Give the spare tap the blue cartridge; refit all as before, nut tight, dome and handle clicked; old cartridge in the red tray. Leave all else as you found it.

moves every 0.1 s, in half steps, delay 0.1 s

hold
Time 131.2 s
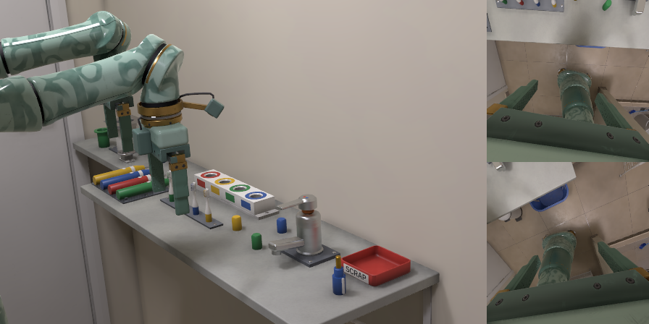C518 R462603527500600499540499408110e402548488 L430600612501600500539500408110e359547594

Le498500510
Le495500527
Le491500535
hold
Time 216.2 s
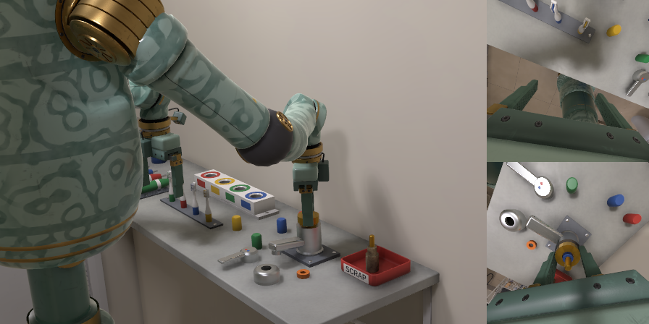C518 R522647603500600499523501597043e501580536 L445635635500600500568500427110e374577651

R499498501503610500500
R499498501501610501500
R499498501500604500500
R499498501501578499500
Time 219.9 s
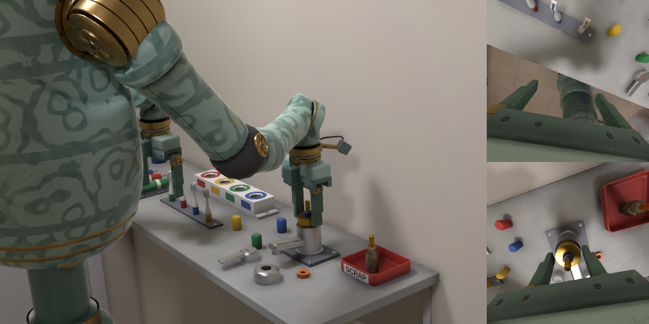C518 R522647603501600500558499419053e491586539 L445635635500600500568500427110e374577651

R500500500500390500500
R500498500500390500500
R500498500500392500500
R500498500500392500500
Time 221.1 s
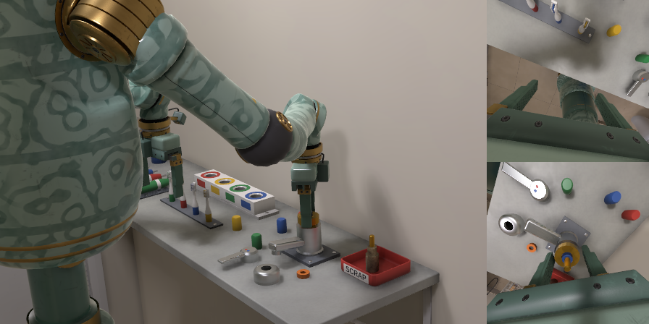C518 R522647603500600500510500600053e501580536 L445635635500600500568500427110e374577651

R500498500500392500500
R500500500500394500500
R500500500500404500500
R500500500501422499500
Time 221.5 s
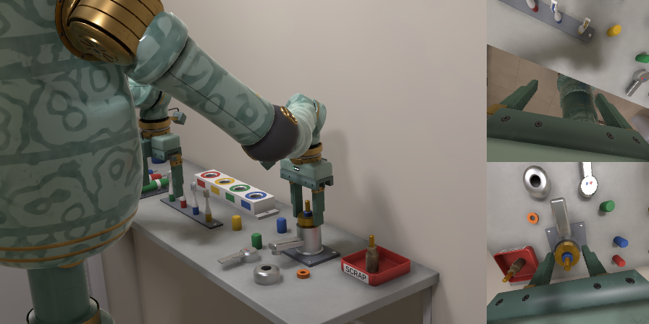C518 R522647603500600500435500576053e503578535 L445635635500600500568500427110e374577651

R500498500501456499500
R499498499500484500500
hold
hold
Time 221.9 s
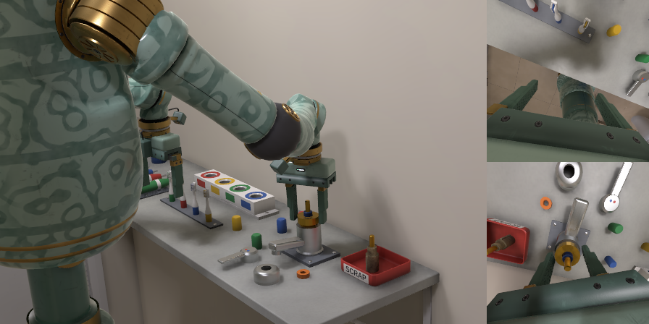C518 R522647603500600500412500547053e504578535 L445635635500600500568500427110e374577651

R500500500500502500483
R500500500500506500500
R497500500500532500500
R497500500500562500500
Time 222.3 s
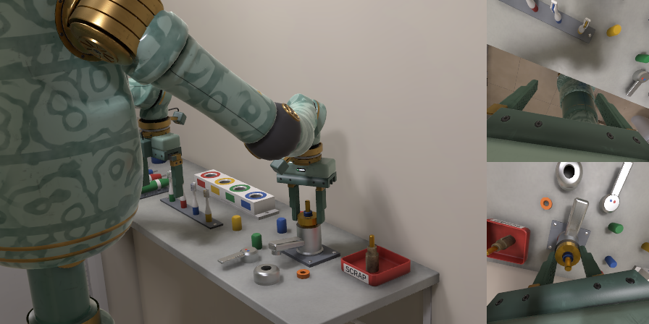C518 R522647603500600500412500548043e504578535 L445635635500600500568500427110e374577651

R497500500500586500500
R497500500500602500490
R497500500501610501500
R497500500501610501500
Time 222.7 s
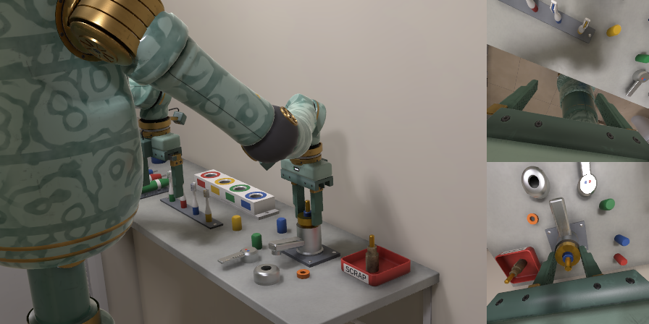C518 R522647603500600500454500589043e503579535 L445635635500600500568500427110e374577651

R499500501501610501500
R499500501501610501500
R499500501501610501500
R499500501501610501500
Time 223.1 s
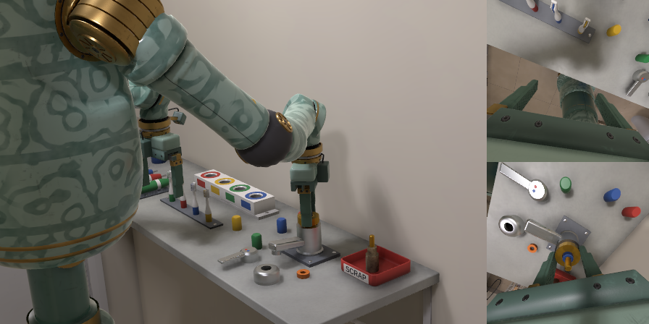C518 R522647603500600499533500595043e500581536 L445635635500600500568500427110e374577651

R499500501501610501500
R499500501501610501500
R499500501501610501500
R499500501501610501500
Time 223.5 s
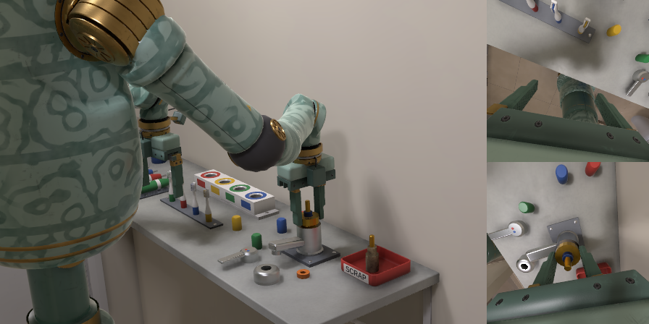C518 R522647603500600499591500541043e497583537 L445635635500600500568500427110e374577651

R499500501501610501500e489506502
R500500503501610501500
R500500503501610501500
R500500503501608501500
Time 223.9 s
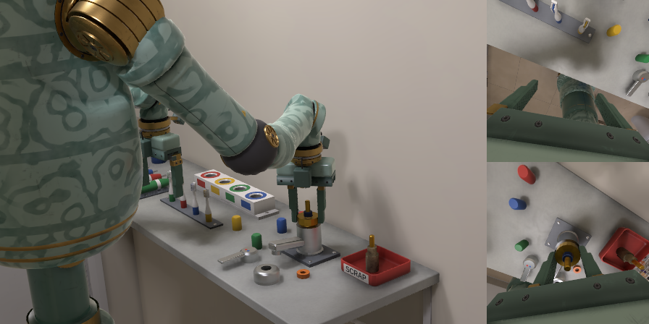C518 R522647603500600499593500462043e494584537 L445635635500600500568500427110e374577651

R501500501501608501500
R501500501501610501500
R501500501500610500500
R500500500501610499500
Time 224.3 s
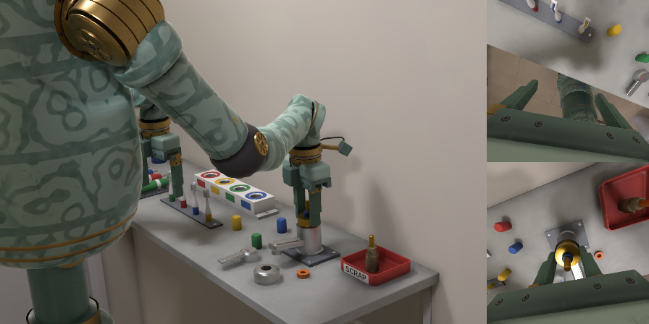C518 R522647603500600499537499407043e490586539 L444635635500600500568500427110e374577651

R500500500501610499500
R501500499500606500500e481504509
R501500499500594500500
R501500499500578500500
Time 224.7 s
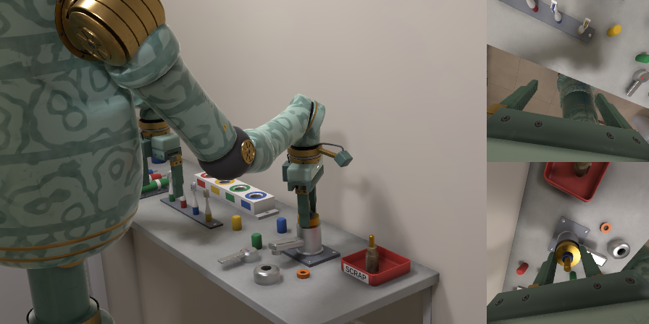C518 R522647603500600500458500409043e485587542 L444635635500600500568500427110e374577651

R501500499500546500500
R501500499500516500500
hold
hold
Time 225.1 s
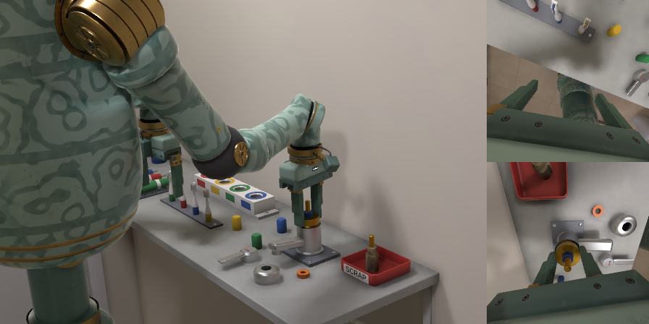C518 R522647603500600500428500431043e483587544 L444635635500600500568500427110e374577651

R500500497500502500510
R500500497500498500500
R500500500501468499500
R499498501501434499500
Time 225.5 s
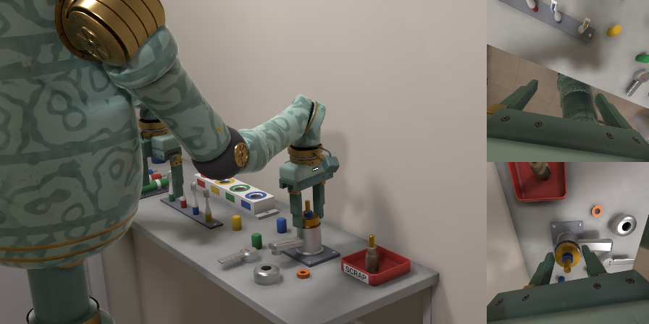C518 R522647603500600499428500431053e482588543 L445635635500600500568500427110e374577651

R499498501500410500500
R500498500500398500500e530494486
R500500500500392500500
R500500497500390500500
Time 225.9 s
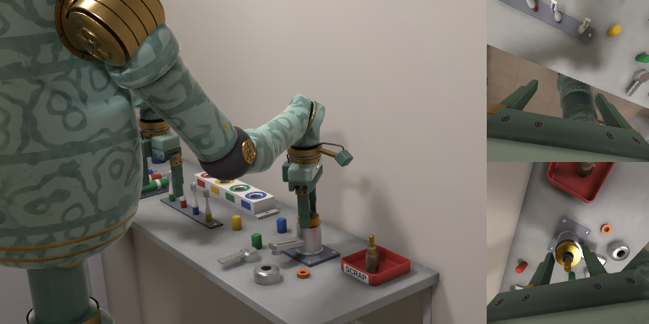C518 R522647603500600500480500402053e486587541 L445635635500600500568500427110e374577651

R500498500500392500500
R499498501500392500500
R500500500500392500500
R500500500500392500500
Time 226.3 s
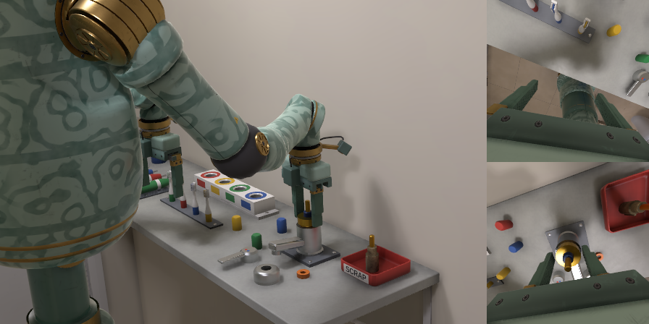C518 R522647603500600500558500418053e491586539 L445635635500600500568500427110e374577651

R500498500500390500500
R499498499500390500500
R499498499500392500500
R500500500500392500500
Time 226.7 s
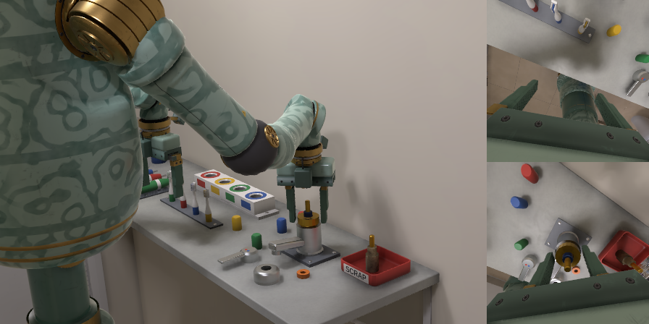C518 R522647603500600500599500486053e495584537 L445635635500600500568500427110e374577651

R500500500500392500500
R500500500500392500500
R500498500500392500500
R499498499500390500500
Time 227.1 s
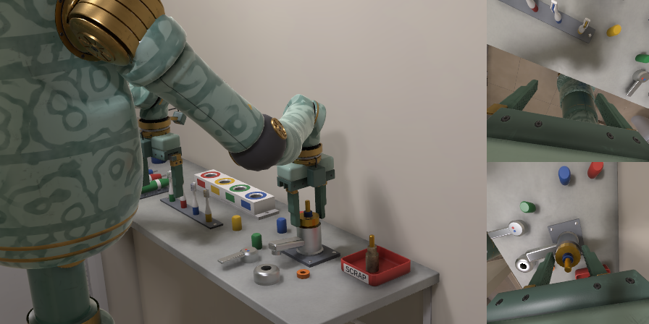C518 R522647603500600500579500561053e499582536 L445635635500600500568500427110e374577651

R500498500501390499500
R500498500501392499500
R499500499500392500500
R500500500500390500500
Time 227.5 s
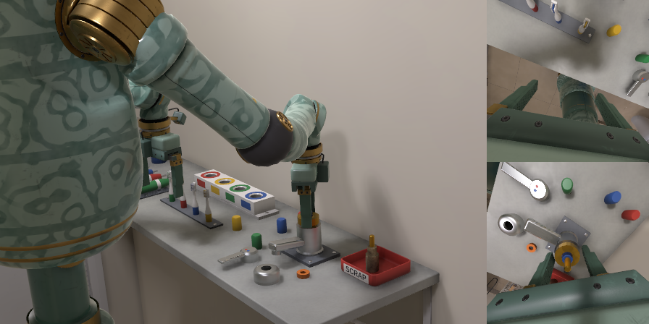C518 R522647603500600500510500600053e501580535 L445635635500600500568500427110e374577651

R500500500500390500500
R500498500500394500500
R499498499500406500500
R500498500501422499500
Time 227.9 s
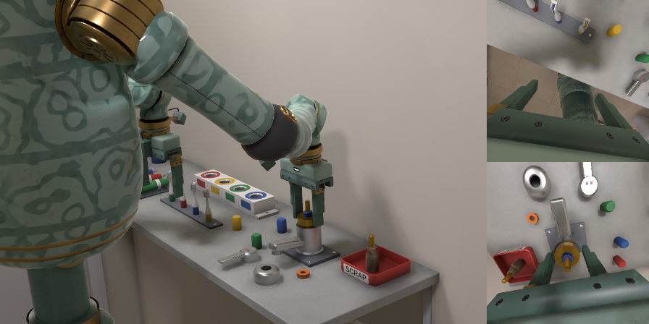C518 R522647603500600500435500576053e503578536 L445635635500600500568500427110e374577651

R500500500501454499500
R499500499500484500500
hold
hold
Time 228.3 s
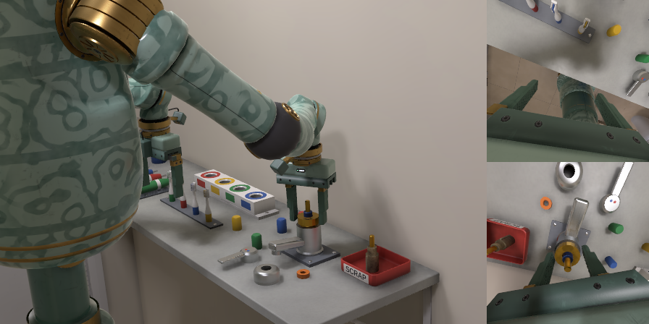C518 R522647603500600500412500547053e504577535 L445635635500600500568500427110e374577651

R500498500500500500460
R500498500500500500460
R499500501500500500460
R499500501500500500490
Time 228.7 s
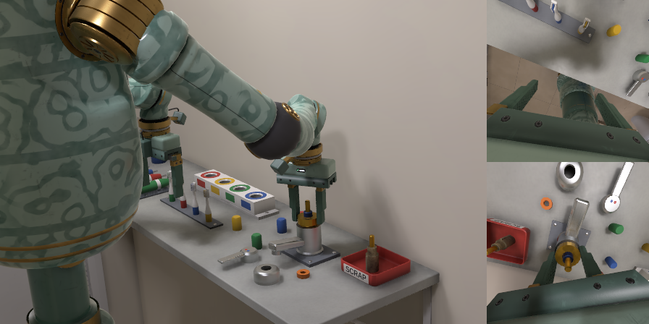C518 R522647603500600500412500547043e504577535 L445635635500600500568500427110e374577651

R499500501500506500490
R499498501500530500490
R499498501500560500500
R499498501500584500500
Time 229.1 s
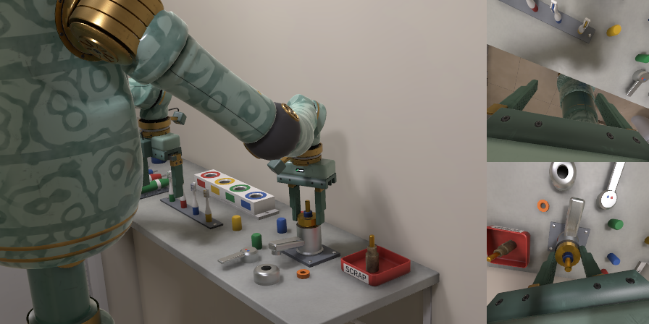C518 R522647603500600500420500560043e504578535 L445635635500600500568500427110e374577651

R499498501501598501500
R499498501501604501500
R499500501501606501500
R499500501501606501500
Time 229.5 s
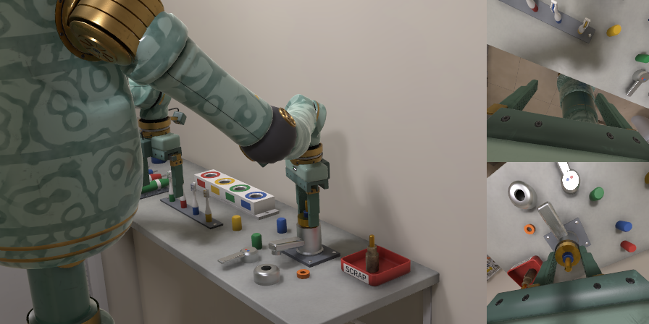C518 R522647603500600500479500598043e502579536 L445635635500600500568500427110e374577651

R499500501501606501500
R499500501501606501500
R499500501501606501500
R499500501501604501500
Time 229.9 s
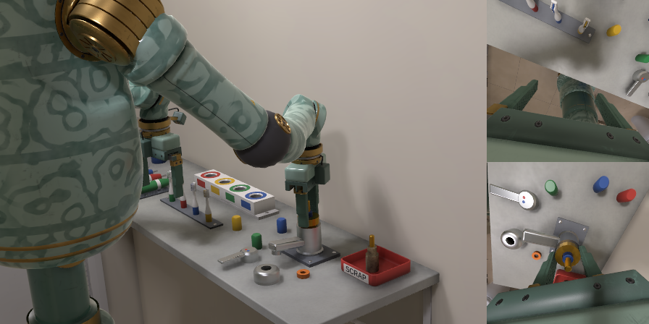C518 R522647603500600499554500584043e500581536 L445635635500600500568500427110e374577651

R499500501500604500500
R499500501500606500500
R499500501500606500500
R499500501501604501500e490506501
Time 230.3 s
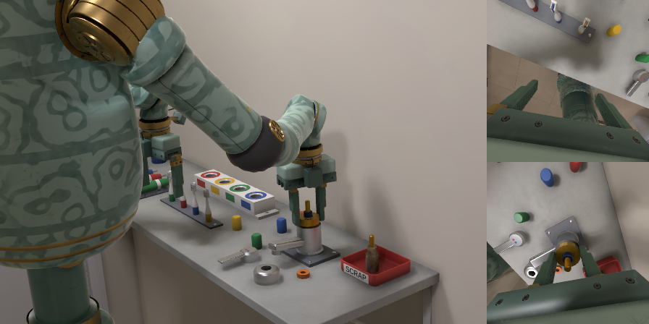C518 R522647603500600499597500522043e497583537 L445635635500600500568500427110e374577651

R500500503503602500500
R500500503500594500500
R500500503500582500500
R500500503500572500500
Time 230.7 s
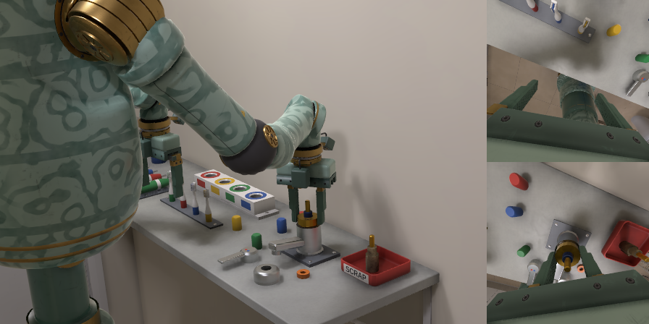C518 R522647603500600499588500453043e495584538 L445635635500600500568500427110e374577651

R500500500500566500500
R500500500501560499500
R500500500501554499500
R500500500500548500500
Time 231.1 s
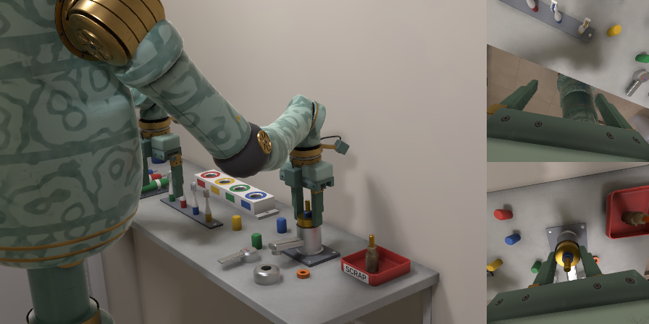C518 R522647603500600500558500418043e492585538 L445635635500600500568500427110e374577651

R500500500501542501500
R500500500500536500500
R500500500500530500500
R500500500500518500500
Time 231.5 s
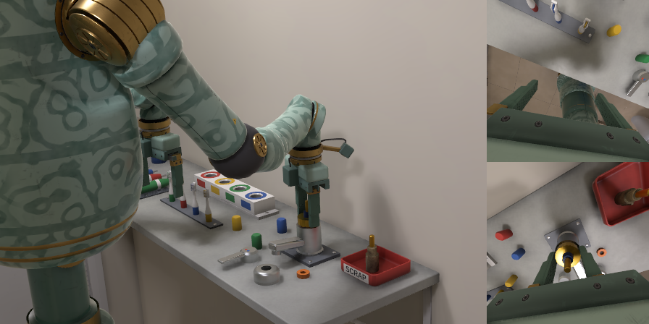C518 R522647603500600500533500405043e490586539 L445635635500600500568500427110e374577651

hold
hold
R500500500500514500500
R500500500500524500500
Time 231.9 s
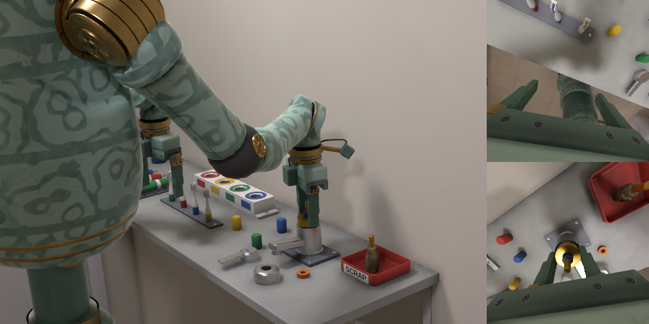C518 R522647603500600500528500404043e490586540 L445635635500600500568500427110e374577651

R497500500501520501500
hold
R497500500500508500500
hold
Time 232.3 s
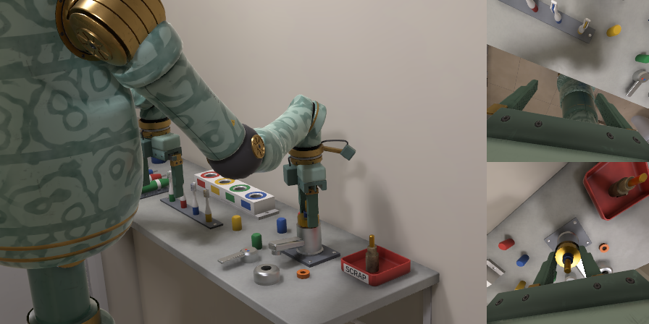C518 R523648603500600500520500402043e489586540 L445635635500600500568500427110e374577651

hold
R497500500500506500515
hold
hold
hold
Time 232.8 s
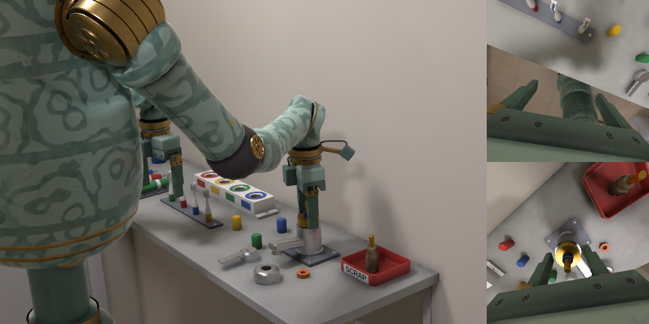C518 R522648603500600500518500402058e489586540 L445635635500600500568500427110e374577651

R500494500
R501478499500496500500
R499456499501492501500e505500493
R492438491500486500500e500506489
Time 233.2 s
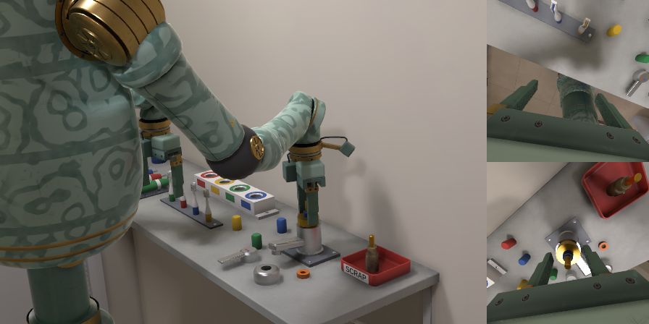C518 R522644603500600500520500402058e489586540 L445635635500600500568500427110e374577651

R484432479500480500504
R465458456500476500500
R446490435499476499503
R435510426497476500500
